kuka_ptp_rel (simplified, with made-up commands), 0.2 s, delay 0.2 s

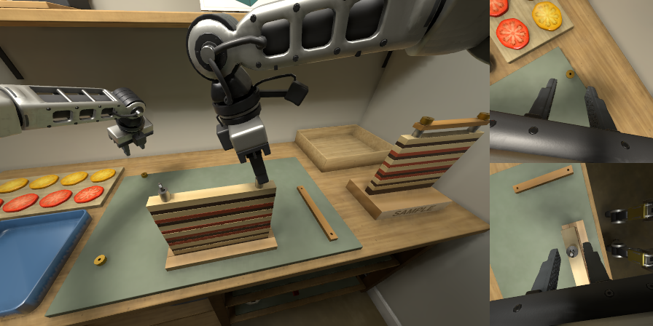R joints 124 9 -104 96 -62 96 -18, 374 -29 292, 4 -29 -96, -99 -14 0, 34. L joints 107 37 -123 65 -101 71 87, 618 394 186, 29 43 -85, 83 -56 0, 42. Torso joints 465. Base. Head 0 38. Camera 126 0 502, 79 0 -61, 0 -100 0

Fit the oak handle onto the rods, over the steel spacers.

R: PTP_REL {A1 0.65, A2 3.14, A3 -0.58, A4 0.45, A5 1.69, A6 0.17, A7 5.07}
L: PTP_REL {A1 -3.25, A2 -0.76, A3 -0.28, A4 -1.16, A5 -1.29, A6 -2.65, A7 1.23}
